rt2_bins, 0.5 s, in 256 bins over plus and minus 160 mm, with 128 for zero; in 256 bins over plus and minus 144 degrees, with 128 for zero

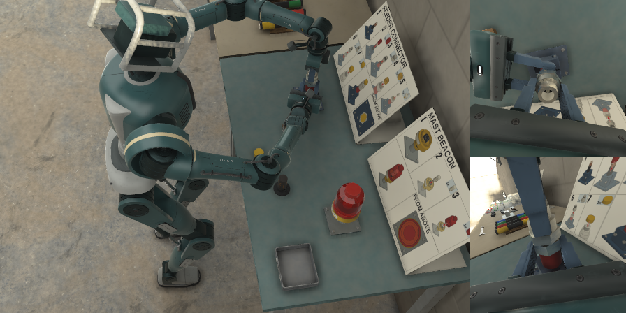R 584 173 96, 43 90 -9, 90 -43 3, 38. L 586 177 141, 0 0 -100, 42 91 0, 38. Base. Camera 156 -1032 1564, 7 54 -84, 99 -13 -1

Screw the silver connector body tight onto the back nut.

0 128 128 128 128 128 128 195 128 128 128 128 128 129 132 128 128 128
